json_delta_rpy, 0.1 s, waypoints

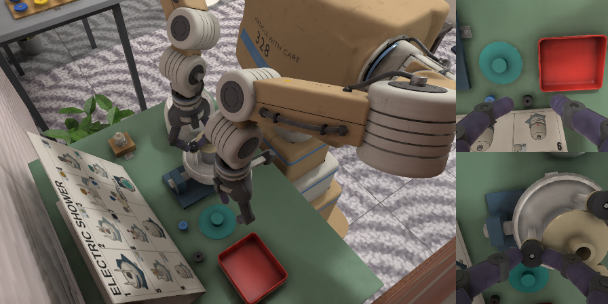R 343 -2 158, -1 0 -100, -99 16 1, 17, tips 0 -17 144, 0 17 145. L 370 202 186, 0 0 -100, 0 100 0, 34, tips 0 26 146, 0 -25 146. Base. Camera 565 477 831, -33 -49 -80, -83 56 0

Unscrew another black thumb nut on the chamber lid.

{"right": {"position": {"x": 0.3, "y": -0.5, "z": -0.7}, "rotation": {"roll": -0.3, "pitch": -0.5, "yaw": 53.1}, "grip": 0.02, "thumb": {"thumb_x": 0.0, "thumb_y": 23.0, "thumb_z": -11.5}, "index": {"index_x": 0.0, "index_y": -34.5, "index_z": -19.2}}, "left": {"position": {"x": 0.4, "y": 0.2, "z": -0.7}, "rotation": {"roll": 0.3, "pitch": 0.2, "yaw": 0.4}, "thumb": {"thumb_x": 0.0, "thumb_y": -0.9, "thumb_z": -0.1}, "index": {"index_x": 0.0, "index_y": -0.2, "index_z": -0.1}}, "base": {"forward": 0.4, "left": 0.0, "turn_left": 0.0}}
